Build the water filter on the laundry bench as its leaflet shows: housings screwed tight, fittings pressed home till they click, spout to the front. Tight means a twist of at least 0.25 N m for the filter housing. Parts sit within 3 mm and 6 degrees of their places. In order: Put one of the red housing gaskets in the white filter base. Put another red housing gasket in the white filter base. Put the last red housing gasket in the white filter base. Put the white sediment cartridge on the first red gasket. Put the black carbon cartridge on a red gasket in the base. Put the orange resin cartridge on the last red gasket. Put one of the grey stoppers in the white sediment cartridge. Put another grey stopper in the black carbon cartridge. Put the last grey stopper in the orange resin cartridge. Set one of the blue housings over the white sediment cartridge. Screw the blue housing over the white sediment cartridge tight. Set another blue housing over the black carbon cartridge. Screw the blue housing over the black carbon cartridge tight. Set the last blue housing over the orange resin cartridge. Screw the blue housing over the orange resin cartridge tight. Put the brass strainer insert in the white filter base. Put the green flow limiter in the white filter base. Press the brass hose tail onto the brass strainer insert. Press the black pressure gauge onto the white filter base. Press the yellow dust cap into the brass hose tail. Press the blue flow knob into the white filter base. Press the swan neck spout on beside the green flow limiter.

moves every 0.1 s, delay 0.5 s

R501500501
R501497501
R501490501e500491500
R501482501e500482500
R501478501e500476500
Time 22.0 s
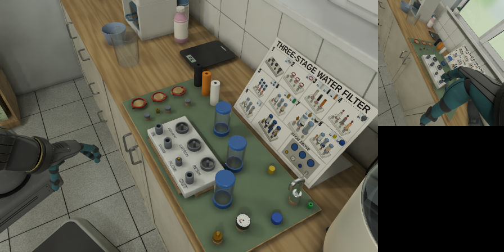C546 R438634346500600500564500577081t513490603i518589604m503590605e353595354

R501481501e500478500
R501488501
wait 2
R500499501
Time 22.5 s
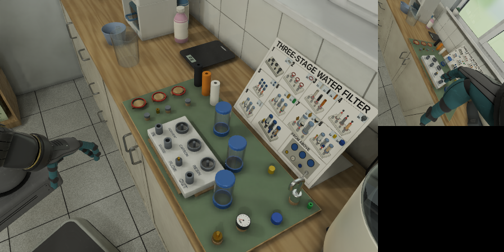C546 R438631346500600500564500577081t513490603i518589604m503590605e353593354

hold
hold
hold
B504495493
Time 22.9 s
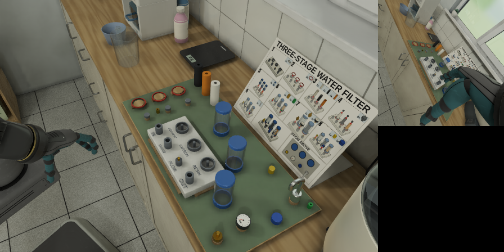C546 R438626346500600500564500577081t513490603i518589604m503590605e353587354

B512486481
B520474467
B527464454
B533457443
R502500499 B537452437
B538449434
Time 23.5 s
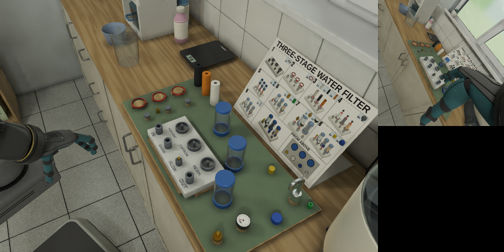C546 R438625344500600500565500576081t513490603i518589604m503590605e353587354

B537450435
B534454440
B530461449
B524470460
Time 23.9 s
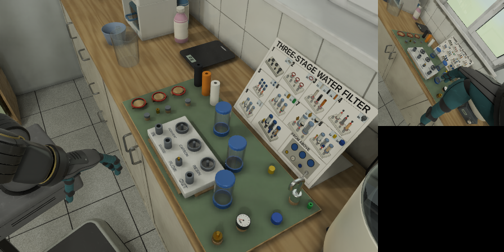C546 R454626331500600500575500566081t513490603i518589604m503590605e368587353

B516480474
B507491488
hold
hold
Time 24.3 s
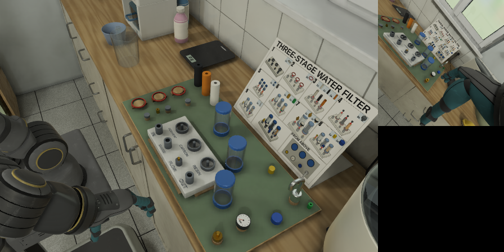C546 R470626310500600500586500552081t513490603i518589604m503590605e390588348

hold
hold
hold
hold
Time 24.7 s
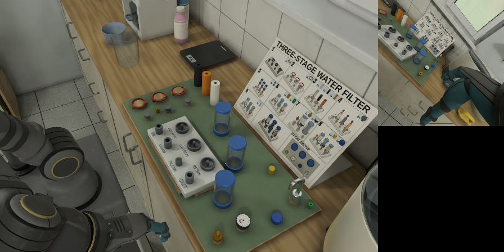C546 R475626302500600500589500546081t513490603i518589604m503590605e400588344

R501487503t500502501i500498501m500497500
R500474507t500505501i500495501m500495500
R498464522m500495500
R496463538t500506500i500495500m500495500
R494473555t500505500i500495500m500495500
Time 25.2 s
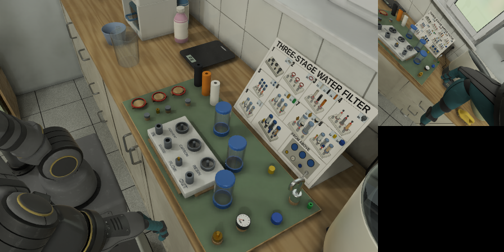C546 R475626303500600500589500546081t513490603i518589604m503590605e399588344

R493485565t500502500i500499500m500499500
R492495570t500510501i500494501m500496500
R491498571t500501500i500499500m500498500e463514524
R491500571e470511532
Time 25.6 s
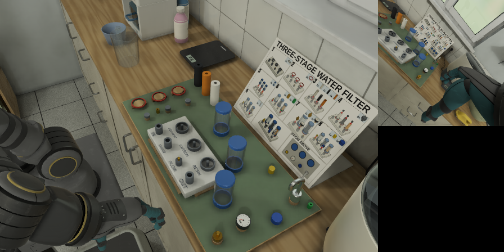C546 R474617306500600500589500546077t513494604i518584605m503585605e400587346

R492500566e478509538
R495501550e486506530
R498501528e493504517
hold
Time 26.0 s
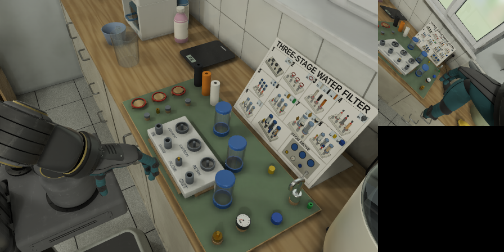C546 R471612328500600500589500546066t513501605i518579606m503581605e390588355

hold
hold
hold
hold
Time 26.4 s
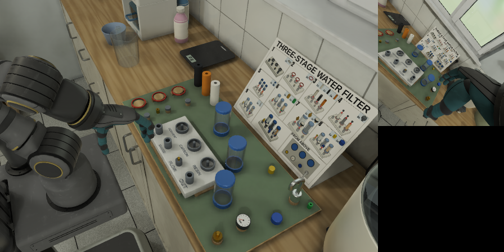C546 R468612348500600499589500546068t513499604i518580605m503580605e381591366

R502500500
R503500500
hold
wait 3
R506501504500498500500
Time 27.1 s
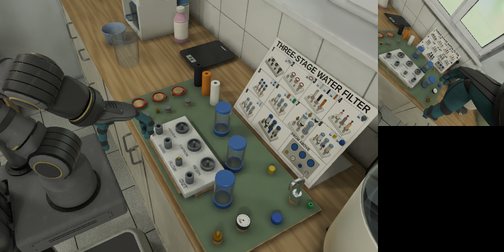C546 R468612349500600500589500546068t513499604i518580605m503580605e380592367

R515503512500494499500
R530507525499487499500
R544513542499479498500
R555520562500472497500e538481487
R559529584501466496500
R556539606502462496500
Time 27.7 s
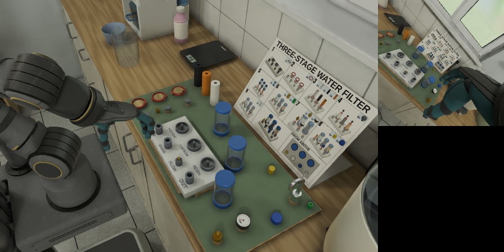C546 R468612349500600500589500546068t513499604i518580605m503580605e381591367

R545551626503460496500
R527562641504459497500
R503573649504460498500
R477582647504462499500
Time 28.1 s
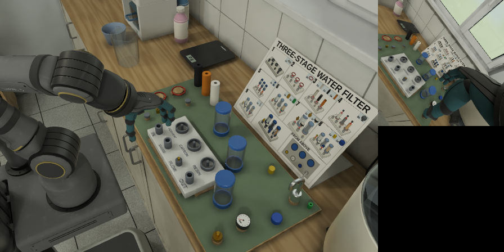C546 R481615362502600499577499564068t513499604i518580605m503580605e389587363

R453588637503466500500
R433589619501470500500e541512552
R421587597499473501500e529516555
R417581574497477500500e518518553
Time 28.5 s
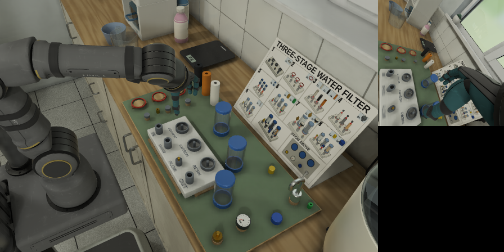C546 R497631402504600503540495591068t513499604i518580605m503580605e410581363

R423571551496481500500e510519547
R435558533496485500500
R451541519496489500500
R470524509
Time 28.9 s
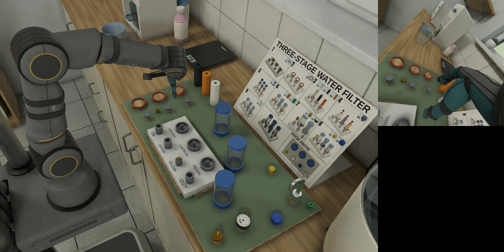C546 R484660449502600507499493600068t513499604i518580605m503580605e430582378

R487511503
R496503500
hold
hold
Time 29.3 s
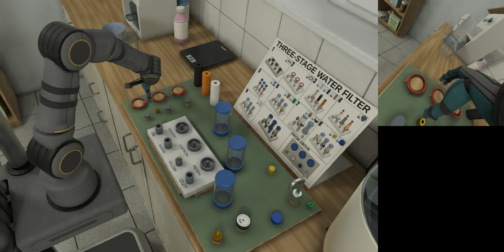C546 R458685470500600502475498597068t513499604i518580605m503580605e434588394

hold
hold
hold
R500499499
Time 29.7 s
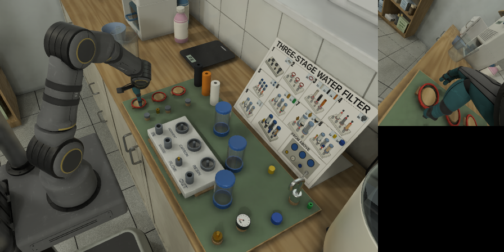C546 R450692472500600500470500595068t513499604i518580605m503580605e435590398

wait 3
R500506498
R500513497
R500517497
R500516498
R500510499
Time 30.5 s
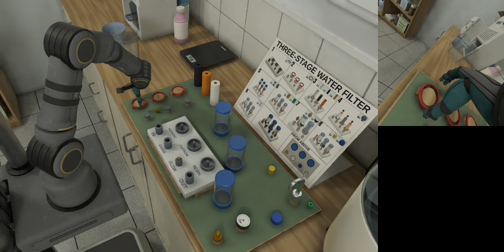C546 R450691472500600500470500595068t513499604i518580605m503580605e434590398

hold
hold
R501500499
hold
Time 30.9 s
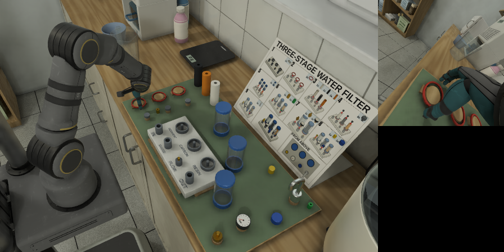C546 R450695471500600500470500595068t513499604i518580605m503580605e436591399

Rt500504500i500497500m500497500
Rt500509500i500492500m500492500
Rt500503500i500499500m500499500
Rt500506500i500497500m500498500
Rt500502500i500498500m500498500
Rt500505500i500496500m500495500
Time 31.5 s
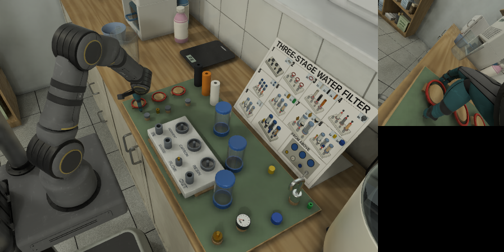C546 R450698471500600500470500595068t513499604i518580605m503580605e437592400

Rt500504500i500495500m500495500
Rt500501500i500500499m500495500
Rt500503500i500499500m500499500
Rt500508500i500496500
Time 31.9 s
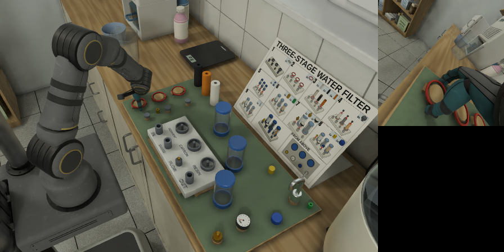C546 R450698471500600500470500595059t513505604i518576605m504576605e437592400

Rt500512499i500493500m500498499
Rt500512499
R501498500t501512499i500492500m500495499
R502487498i499491500
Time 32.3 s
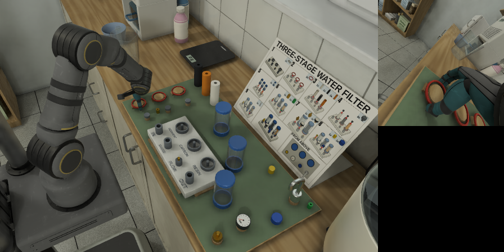C546 R450698471500600500470500595053t513507604i518573605m504572605e437592400

R506476495500501500500
R518471483500504500500
R531474470500507500500
R543479459500510500500
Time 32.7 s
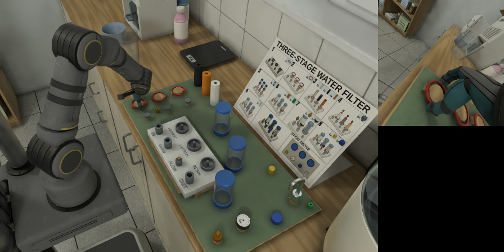C546 R450698471500600500470500595051t513509604i518573605m503572605e437592400

R548484454500511500500
R550487453500512500500
R550489452500512500500
R550489452499512500500
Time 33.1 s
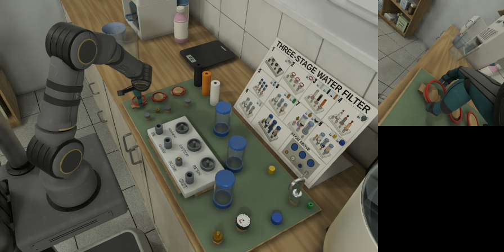C546 R452692470500600500471500596051t513509604i517572605m503572605e435589397

R550490452499511500500
R549493454500511500500
R544499458500510500500e510503498
R532510470500508500500
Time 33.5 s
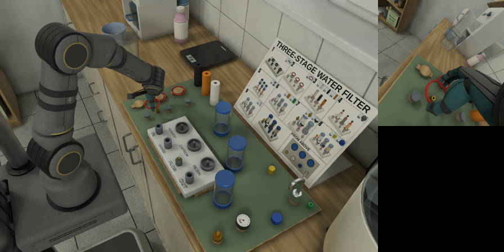C546 R467685456500600500484500599051t513509604i517572605m503572605e435586388

R518517483
R508516493499502500500
hold
hold
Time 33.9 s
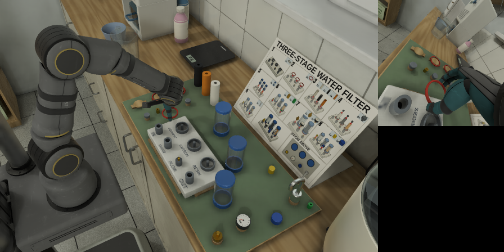C546 R484682440500600500497500600051t513509604i517572605m503572605e436585383

hold
hold
R500500500
hold
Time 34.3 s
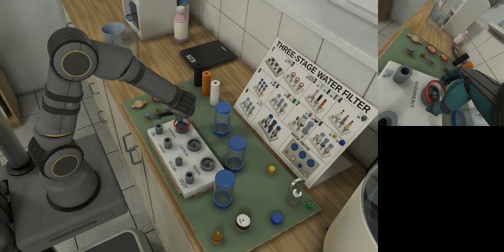C546 R492686432500600500504500600051t513509604i517572605m503572605e440587384

R499501500
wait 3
R501503500
R501507500
R501510500
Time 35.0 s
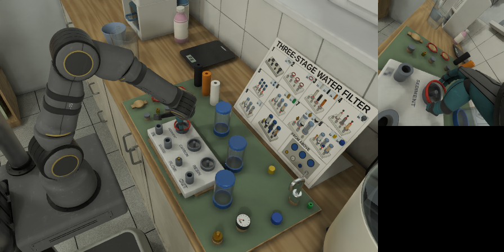C546 R492687432500600500504500600051t513509604i517572605m503572605e441587385

R501510500
hold
Rt499512499i500492500m500496500
hold
hold
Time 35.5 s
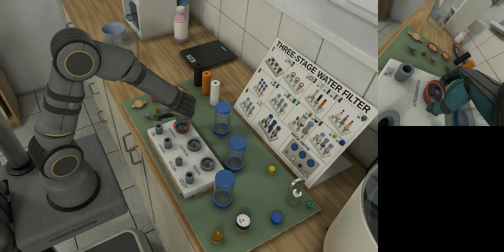C546 R492688432500600500504500600051t513509604i517572605m503572605e441587385

Rt501506500i500496500m500498500
Rt501500500i499500500m500499500
R500500500t501499500i500501500m500501500
Rt501498500i500502500m500502500
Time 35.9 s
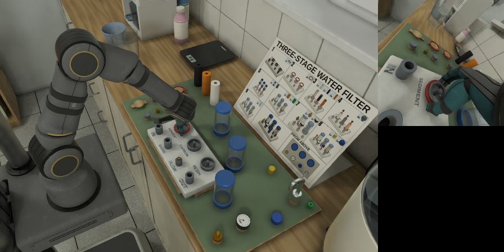C546 R492691432500600500504500600051t513509604i517572605m503572605e443588386

Rt500498500i500502500m500503500
Rt500497500i500503500m500503500
Rt500492500i500506500m500506500
Rt500493500i500504500
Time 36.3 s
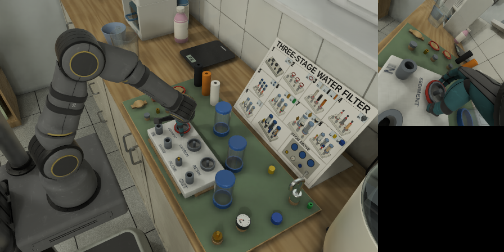C546 R492691432500600500504500600052t512508604i518573605m503572605e443588386

hold
hold
R501494499
R500483500
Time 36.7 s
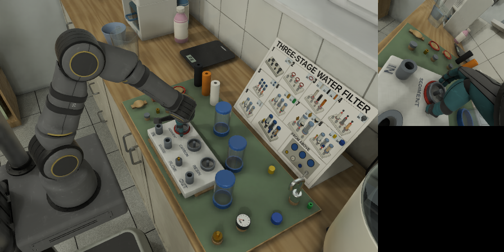C546 R492691432500600500504500600057t513506604i517575605m503575605e443588386

R496475508
R489474523
R482482539
R477493550
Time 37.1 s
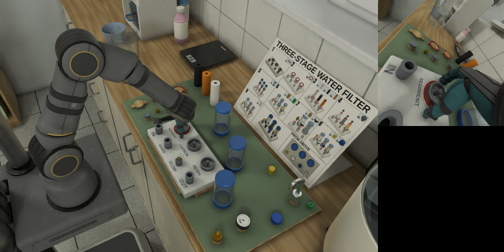C546 R492691432500600500504500600068t512499604i518579605m503580605e443588386

R474502556
R473506558
R473508558
R473508558
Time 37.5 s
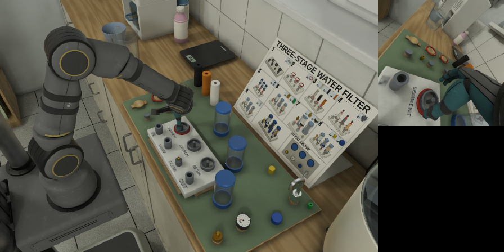C546 R490683436500600500504500600068t512499604i517579605m503580605e439586384

R473508557
R474508555
R478511546
R485516531e500513522
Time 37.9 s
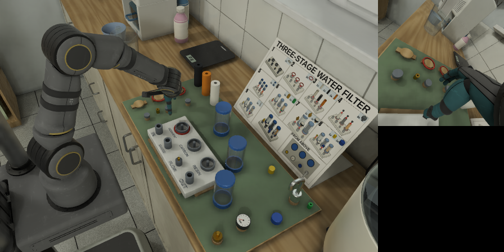C546 R481684455500600499504501600068t512499604i517579605m503580605e437587389

R493515516e502510515
R497510506
hold
hold
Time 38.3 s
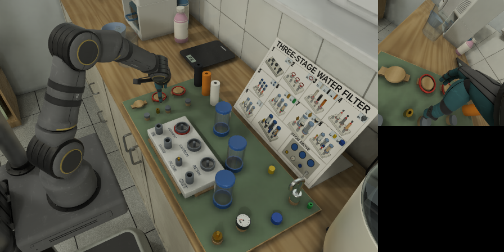C546 R472687475500600499504501600068t512499604i517579605m503580605e437591398

hold
hold
hold
R501499499
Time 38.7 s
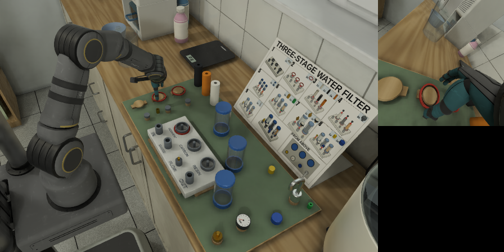C546 R468691481500600499504501600068t512499604i517579605m503580605e437594404

hold
R502499499
hold
R501499499
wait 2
R500506499
R500513499
R500518499
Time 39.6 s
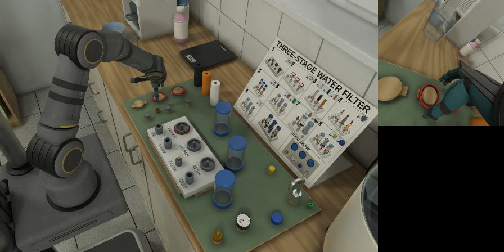C546 R469691481500600500504500600068t512499604i517579605m503580605e437594404

R501517499
R501511499
hold
hold
hold
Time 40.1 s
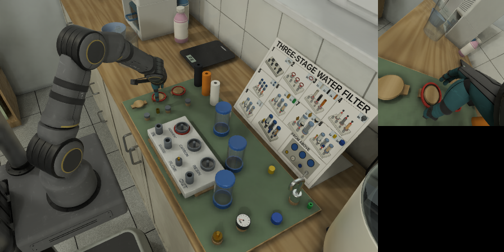C546 R469694481500600500504500600068t512499604i517579605m503580605e438595404

Rt500503500i500498500m500497500
Rt500509500i500492500m500492500
Rt500504500i500499500m500499500
Rt500506500i500497500m500498500
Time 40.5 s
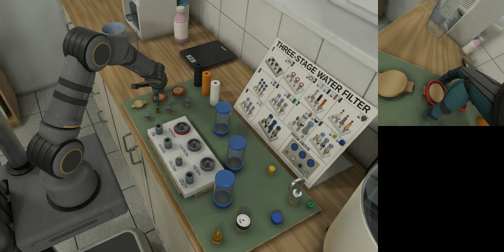C546 R469698480500600500504500600068t512499604i517579605m503580605e440597406

Rt500501500i500498500m500498500
Rt500505500i500496500m500495500
Ri500496500m500495500
Rt500501500i501500500m500495500
Rt500503500i500498500m501500500
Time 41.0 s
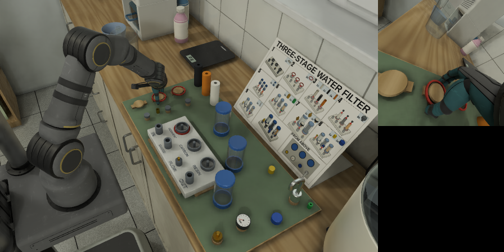C546 R469698480500600500504500600058t513504604i517575605m503575605e440597406

Rt500508500i500495500m500499500
R500498499t501512500i499493500m500498500
R501488498
R503478494500502500500t501511499i500492500m500495499
R510473481501506500500i500491500
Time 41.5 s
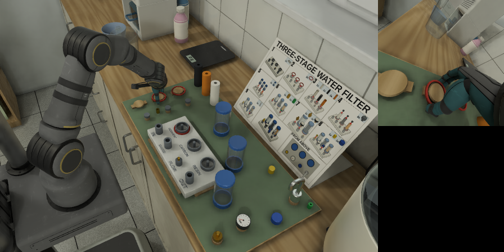C546 R469698480500600500504500600053t513506604i518573605m503571605e440597406

R517475465500510500500
R524481451500514500500
R527486444500516500500
R528490441500517501500
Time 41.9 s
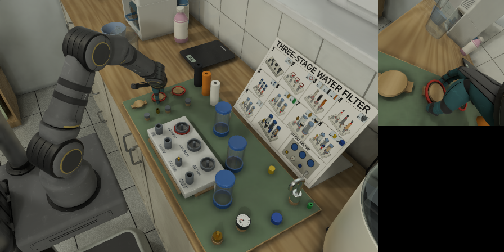C546 R469697480500600500504500600051t513508605i517573605m503572606e440597405

R529492440500517501500
R529492441499517500500
R529492441499517500500
R528492441499517500500
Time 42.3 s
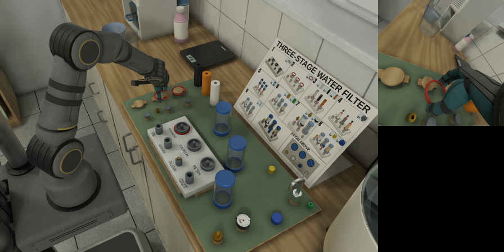C546 R473688471500600500514500599051t513508604i518572606m503571605e437590397

R528492440500517500500
R528492441500517500500
R529493441500517500500
R527498444499516500500
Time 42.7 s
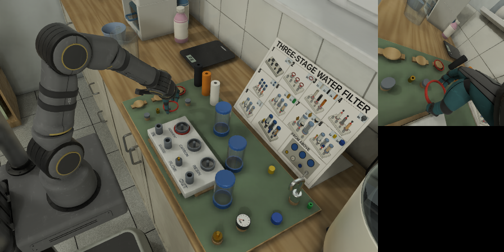C546 R483685451500600501534499594051t513508604i518572606m503571605e435585387

R525505450499514500500
R517513465499510500500
R510518480499506500500
R504515492
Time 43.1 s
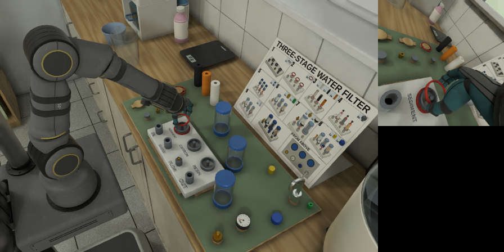C546 R493682431500600501552499585051t513508604i518572606m503571605e432583379

hold
hold
hold
hold
